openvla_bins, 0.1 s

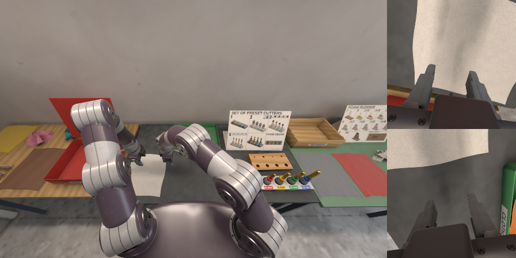R -143 193 799, 0 61 79, -1 -79 61, 51. L -322 191 803, 0 61 79, 0 79 -61, 51. Base. Head 0 48. Camera 838, 0 -67 -74

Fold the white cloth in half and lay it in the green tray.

115 135 126 126 128 128 139 115 135 126 125 128 128 139 128 128 128 128 128
